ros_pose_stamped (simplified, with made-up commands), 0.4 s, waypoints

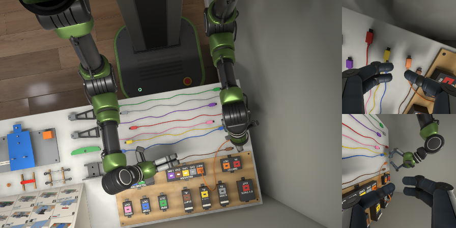R 525 -7 155, -15 96 -25, -9 24 97, 14, tips 0 -16 129, 12 15 130, -12 15 130. L 474 214 37, -3 -1 -100, 97 23 -3, 20, tips 0 18 126, 12 -18 129, -12 -19 129. Base. Camera 461 -22 1401, -7 2 -100, 18 98 0
right_pose: {position: {x: 0.5251, y: -0.0065, z: 0.1547}, orientation: {x: 0.082, y: -0.787, z: -0.610, w: 0.034}}
right_gripper: {position: 0.0137}
right_thumb: {thumb_x: 0.0000, thumb_y: -0.0161, thumb_z: 0.1295}
right_index: {index_x: 0.0115, index_y: 0.0146, index_z: 0.1302}
right_middle: {middle_x: -0.0115, middle_y: 0.0149, middle_z: 0.1303}
left_pose: {position: {x: 0.4737, y: 0.2139, z: 0.0371}, orientation: {x: -0.620, y: -0.784, z: 0.012, w: 0.009}}
left_gripper: {position: 0.0198}
left_thumb: {thumb_x: 0.0000, thumb_y: 0.0182, thumb_z: 0.1262}
left_index: {index_x: 0.0115, index_y: -0.0183, index_z: 0.1286}
left_middle: {middle_x: -0.0115, middle_y: -0.0192, middle_z: 0.1286}
base: {forward: 0.0000, left: 0.0000, turn_left: 0.000}

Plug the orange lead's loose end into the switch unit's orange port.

right_pose: {position: {x: 0.5253, y: -0.0065, z: 0.1546}, orientation: {x: 0.082, y: -0.787, z: -0.611, w: 0.034}}
right_gripper: {position: 0.0141}
right_thumb: {thumb_x: 0.0000, thumb_y: -0.0163, thumb_z: 0.1296}
right_index: {index_x: 0.0115, index_y: 0.0149, index_z: 0.1303}
right_middle: {middle_x: -0.0115, middle_y: 0.0152, middle_z: 0.1304}
left_pose: {position: {x: 0.4950, y: 0.2244, z: 0.0374}, orientation: {x: -0.604, y: -0.797, z: 0.000, w: -0.003}}
left_gripper: {position: 0.0203}
left_thumb: {thumb_x: 0.0000, thumb_y: 0.0198, thumb_z: 0.1295}
left_index: {index_x: 0.0115, index_y: -0.0189, index_z: 0.1302}
left_middle: {middle_x: -0.0115, middle_y: -0.0185, middle_z: 0.1301}
base: {forward: 0.0002, left: 0.0001, turn_left: 0.000}
